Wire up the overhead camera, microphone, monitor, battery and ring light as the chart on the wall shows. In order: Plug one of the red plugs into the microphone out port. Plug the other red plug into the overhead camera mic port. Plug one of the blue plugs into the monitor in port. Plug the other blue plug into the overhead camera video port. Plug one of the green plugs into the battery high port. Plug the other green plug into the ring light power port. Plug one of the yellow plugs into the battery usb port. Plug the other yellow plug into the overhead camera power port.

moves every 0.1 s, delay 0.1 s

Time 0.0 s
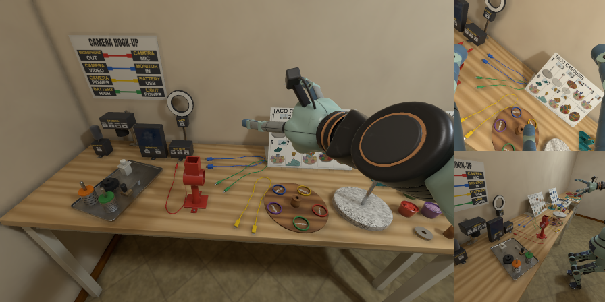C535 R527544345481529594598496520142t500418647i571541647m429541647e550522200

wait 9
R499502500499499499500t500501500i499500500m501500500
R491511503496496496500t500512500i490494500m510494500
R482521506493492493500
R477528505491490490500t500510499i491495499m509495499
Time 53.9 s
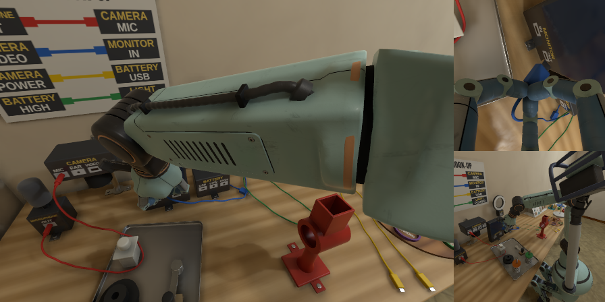C535 R458588331486588546561471574001t500490633i505503631m492506633e540516260

R481520495509511508500
R480521496509510508500
R479526499508507508500t500507495i494497496m509493493
R481529504505505507500m508494493
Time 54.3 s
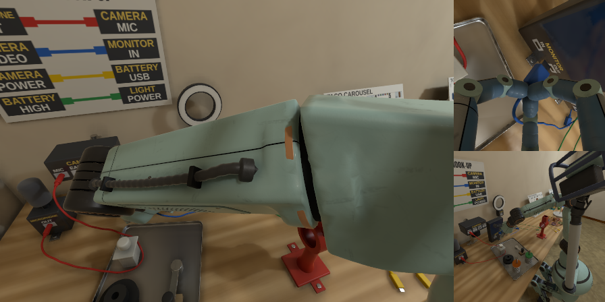C535 R450595329486580558574470560001t500490633i505503631m492506633e535517262

R489527510t500508495i493496495m509493492
R496523513500501500500t500508494i492496494m510493491
R500513509500500499500t500508495i493496495m509493492
Rt500507495i494497496m508494493
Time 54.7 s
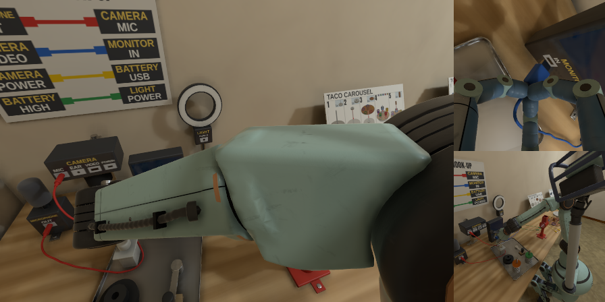C535 R445607334485577562578471555001t500491633i505503631m492506633e526520266

hold
R500499500
hold
hold
R502506507500502501500
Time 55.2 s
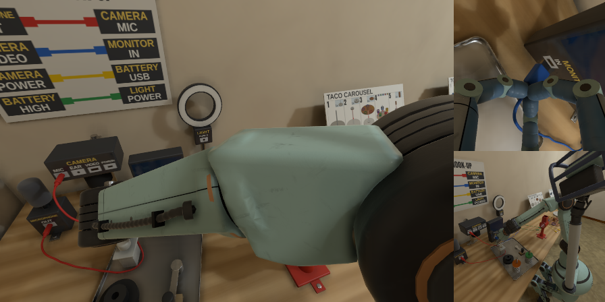C535 R445607334485577562578471555001t500491633i505503631m492506633e526520266

R505510514500504501500
R504508511500504501500
hold
R500500500500500500500
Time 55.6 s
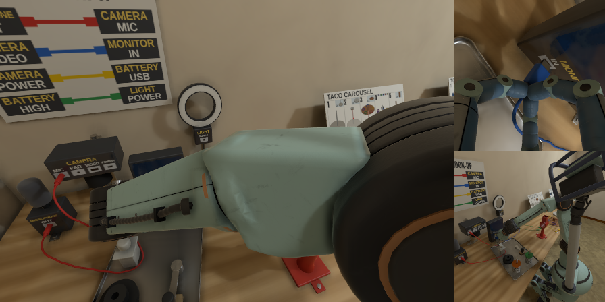C535 R446610338486577562581472552001t500491633i505503631m492506633e525521267

hold
hold
R500503501
R501505503
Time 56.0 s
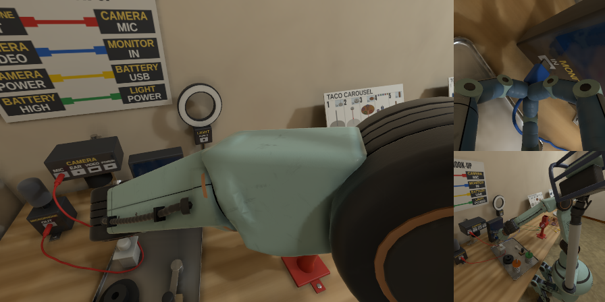C535 R446610338486577562581472552001t500491633i505503631m492506633e524521267

R502506504
R502506505
R502506505
R501505506
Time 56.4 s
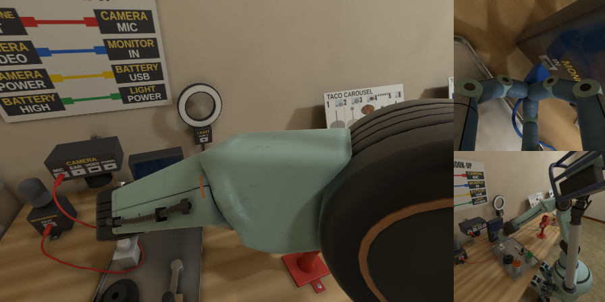C535 R447613340486577562581472552001t500491633i505503631m492506633e524522268

R499501506
R496498506t500508495i493496496m510493492
R495497507t500509494i492496495m511492491
R495498508i492495494m512492490
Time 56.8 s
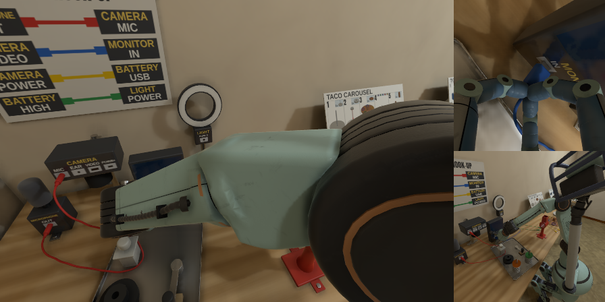C535 R447613341486577562581472552001t500490633i505503631m492506633e522522269

R497499508
hold
R500500501
R501500497
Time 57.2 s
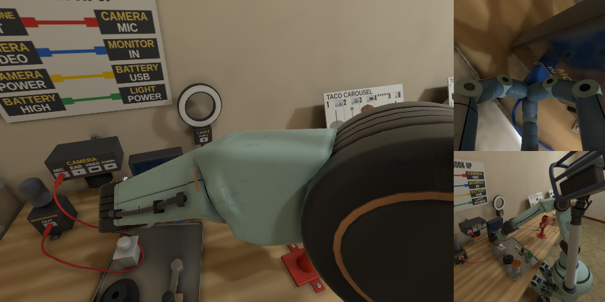C535 R446613342486577562581472552001t500490633i505503631m492505633e522522270

hold
Ri492496494m511493491
Rt500510493i491495493m512492490
hold
Rt500509493
Rt500505495i496498496m507494493
R500500500t500497498i504503500m498499497
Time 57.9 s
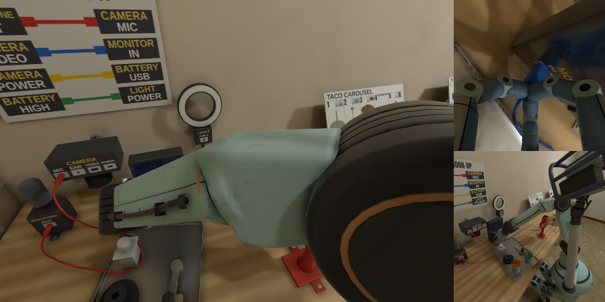C535 R446613342486577562581472552000t500491633i505503631m493506634e523522269

Rt500492499i510506501m492503498
Rt500491500i510506502m491504499
R501498498m493504501
R501495497t500498500
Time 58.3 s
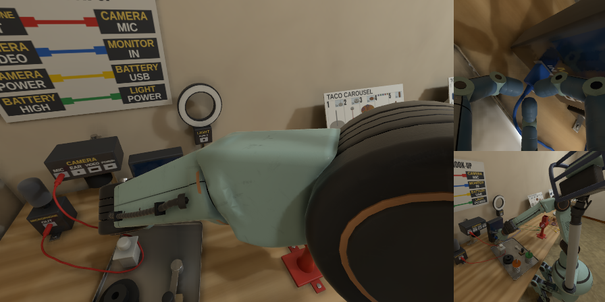C535 R446613342486577562581472552017t500483632i514508632m486508632e523522269

R502490493
R502485489
R503478485
R504476484
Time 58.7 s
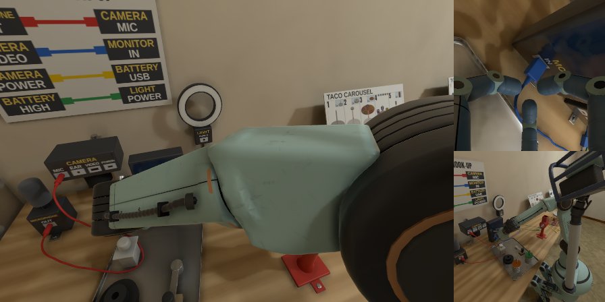C535 R447606337486577562581472552021t500482632i516509632m484510632e527520266

R503484490
R501495497
hold
hold
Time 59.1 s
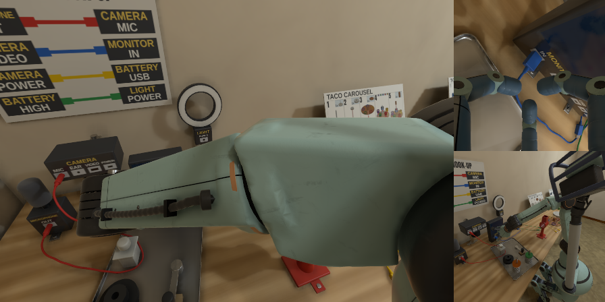C535 R448602334486577562581472552021t500482632i516509632m484510632e530519264

R506492495499496495500
R513484492498492490500
R517483497497490488500
R518486504496489487500
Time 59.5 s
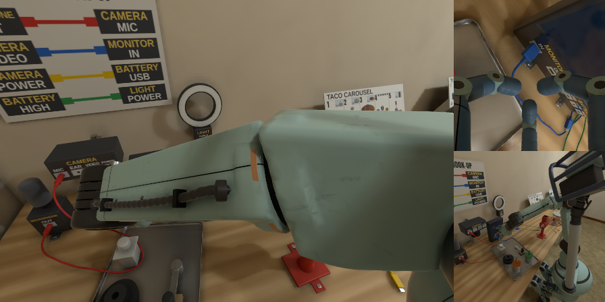C535 R453597333489580559571465561021t500482632i516509632m484510632e534517263

R517487507495487488500
R516487507494486489500
R516487506494486490500
R515488506494485491500
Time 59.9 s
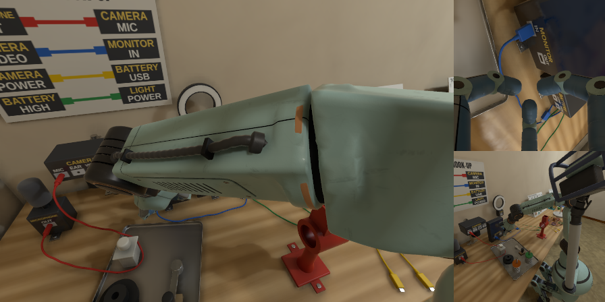C535 R460592335492586551551460576021t500482632i516509632m484510632e538516261

R514491506494484492500
R514492506494484493500
R513494505493484493500
R513496505492484494500
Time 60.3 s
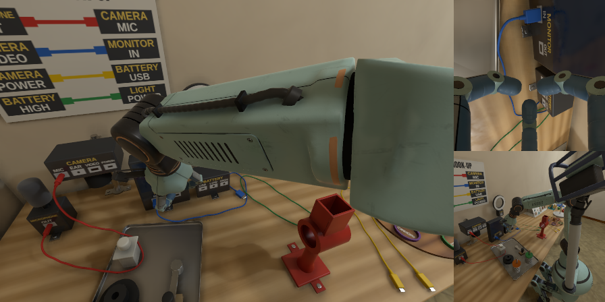C535 R466588337490591540526464589021t500482632i516509632m484510632e540516260

R512498506492484496500
R512499507492484497500
R512502508491484498500
R512504509491484500500
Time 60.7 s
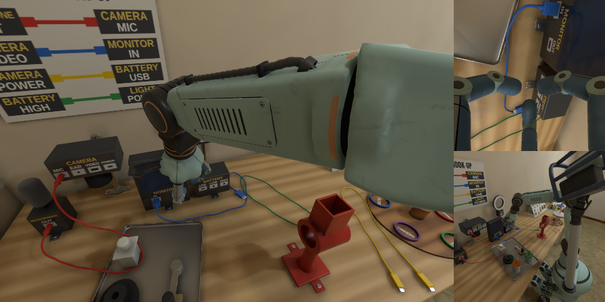C535 R471588339487595527505473596021t500482632i516509632m484510632e540516261

R514505511491484501500
R517507513492483501500
R520508516492483503500
R523509517492484504500
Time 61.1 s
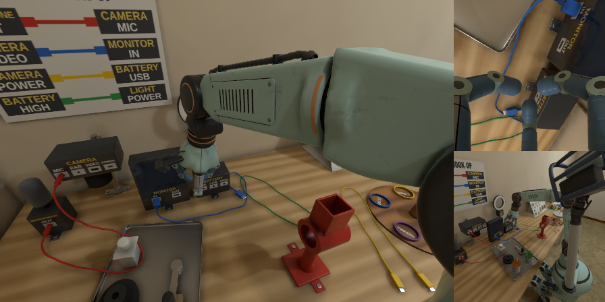C535 R477590344481598511481486597021t500482632i516509632m484510632e537518265

R528511518493484505500
R531511519494484505500
R535511520495484507500
R538512521495484509500
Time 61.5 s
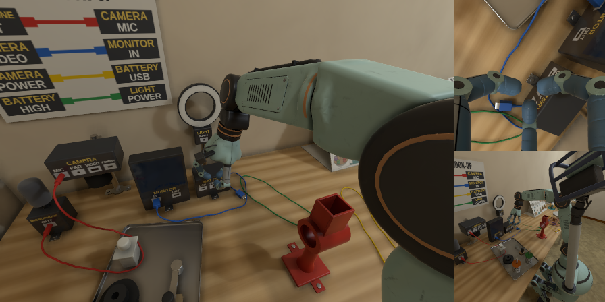C535 R491595352471595493457493590021t500482632i516509632m484510632e536522275

R541511520497485510500
R542510520499486512500
R539508518502488513500m501500500
R536509516504489512500
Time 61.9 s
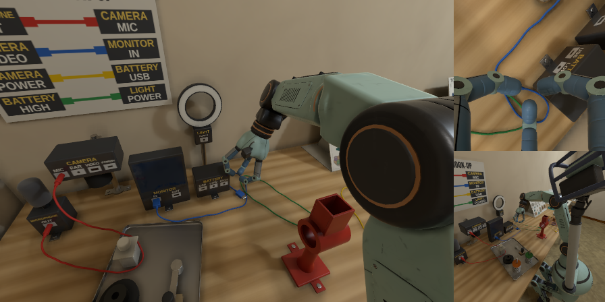C535 R507599360458589484442487581021t500482632i516509632m484510632e539525283

R523513512505493508500
R509516508505498505500
R502511504504500502500
R501504501
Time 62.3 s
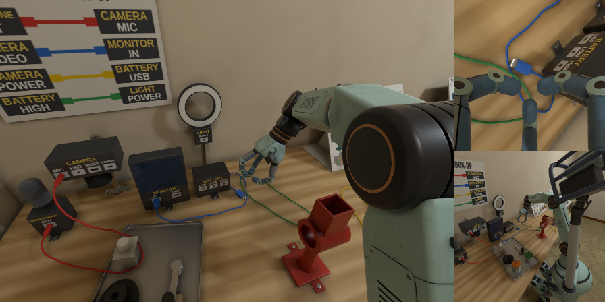C535 R515604364449585486438475574021t500482632i516509632m484510632e543528289

hold
hold
R495507499500495500500t500505500i496498500m504497500
R490515499500490500500
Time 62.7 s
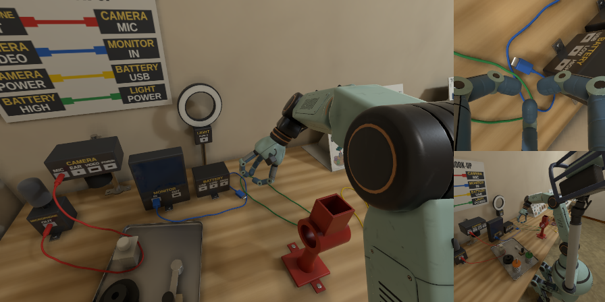C535 R514605364450585486436474572019t500483632i515509633m485509632e543529290

R489519499500489500500t500504500i496498500m504497500
R489519498500489500500t500504500i496498500m504497500
R489518498500488500500t500504500i496498500m504498500
R489518499500489500500t500504500i496497500m504498500
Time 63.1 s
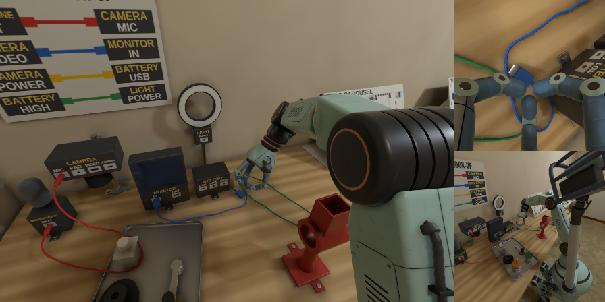C535 R509614363453585477424474560007t500489632i510506633m490505633e541533295

R491517498500493500500t500504500i496497500m504498500
R493514496t500504500i496497500m504497500
R496509497t500504500i496498500m504498500
Rt500502499i497499498m503498498
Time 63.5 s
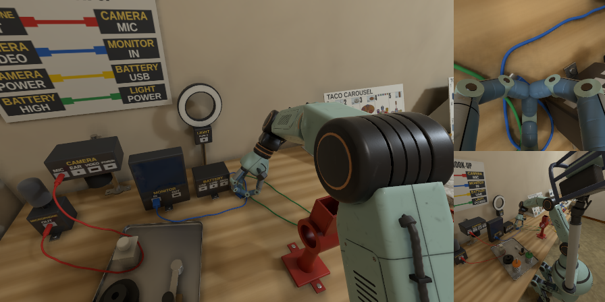C535 R506619362455585475421474555000t500493633i507504634m494504633e539535297

Rt500504498i493497495m505496496
Rt500506497i491495493m508494494
R499502498500502500500
R499502490500507499500t500505497
R500502480501513497500
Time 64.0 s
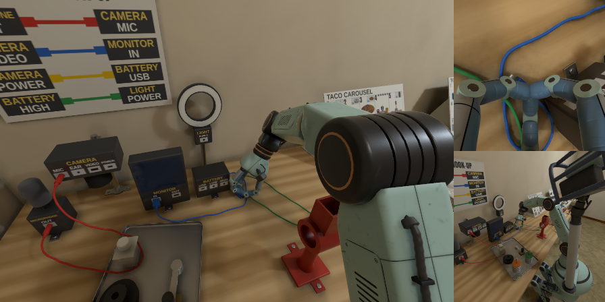C535 R506619361454586477423475559000t500494632i507504633m495505632e540533295

R501502473502516495500
R501502470502516494500
R502502470501516493500
R504501470500517493500m507494494
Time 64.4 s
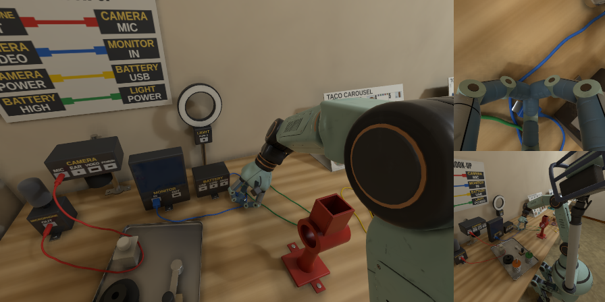C535 R507619351457589489435477572000t500494632i507504633m495505633e540525283

R504501469500517494500
R504500470500516494500
R503499472500515494500
R501499476500514494500
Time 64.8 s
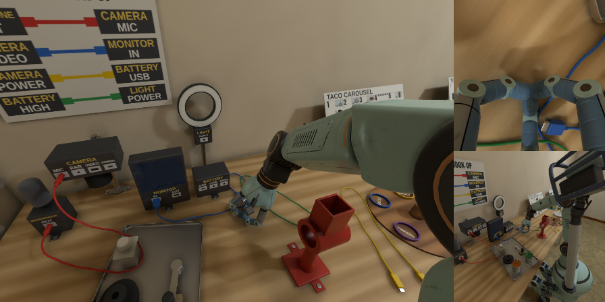C535 R508620338464593500453482587000t500494632i506504633m495504633e541518266

R493500484499514496500t500501499i496498497m503497498
R485500493499515498500
R481500501499516499500i497498497m503498498
R481500504500516500500
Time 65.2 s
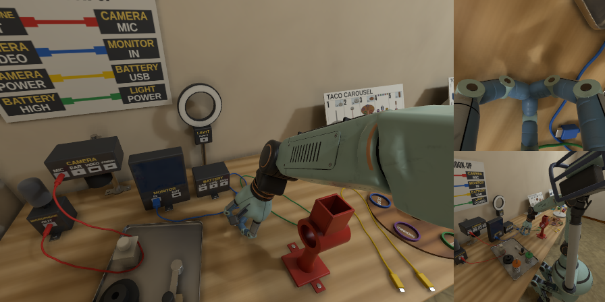C535 R504620333470595507476485596000t500493632i507504633m494504633e542515257

R484500505500516500500
R487498505500515500500
R493493504500509500500
R498487501t500501499
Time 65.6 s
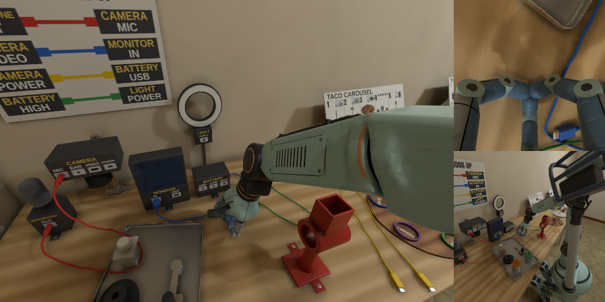C535 R498619335472595513495485599000t500493632i507504633m494504633e542515257

R500479500500494501500
R500474500500487500500
R500482501500490500500
R500494500500496500500
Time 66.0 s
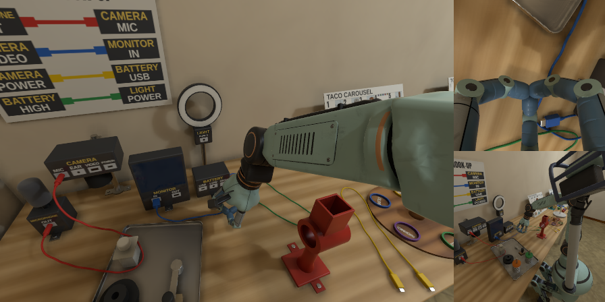C535 R498610335471595510484485598000t500492632i507504633m494504633e543514254

R500500500
Rm502499498
R500499501500501500500
R502496506500506501500t500497500i501500499m498501499
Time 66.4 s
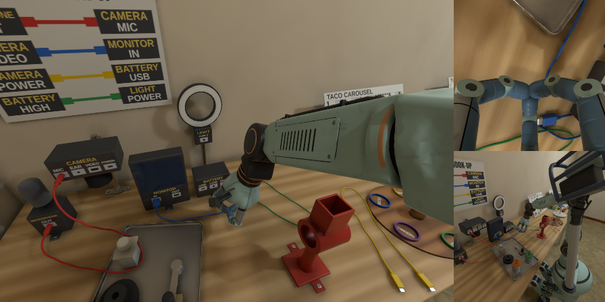C535 R498610335470595510483485597000t500492632i507504633m494504633e543514255

R505492512500512501500t500488502i509505500m490506500
R507492515502515502500t500484501i514508500m486509500
R507494514503516503500t500487500m487507500
R507495512504516504500i507505500
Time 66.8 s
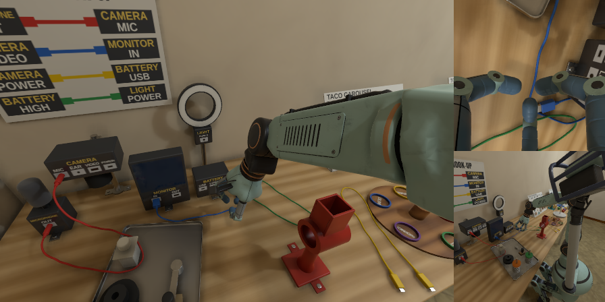C535 R500607340470594517501483599023t500479634i517509633m484510632e543514254

R507496513504516504500
R509497514504516505500t500500499m499500501
R511498514505516505500t500501500
R514498515505516505500
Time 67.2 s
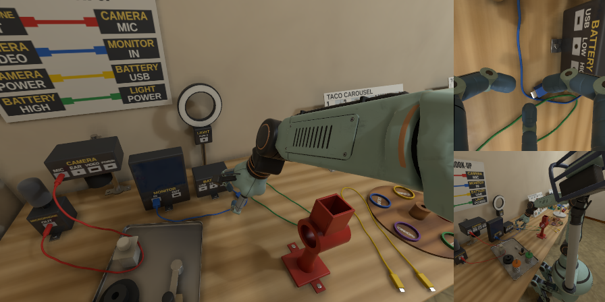C535 R504605347470590531529478593033t500476632i521512633m479512633e544514251

R515498516505515505500
R513503519505514505500
R510507522506513504500
R503511521505509503500
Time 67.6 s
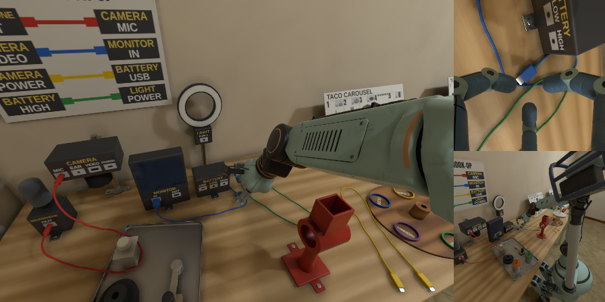C535 R510606356471585544550474583033t500476633i521512633m479512633e543514252

R496513516504504502500
R496509509
R499503503
hold
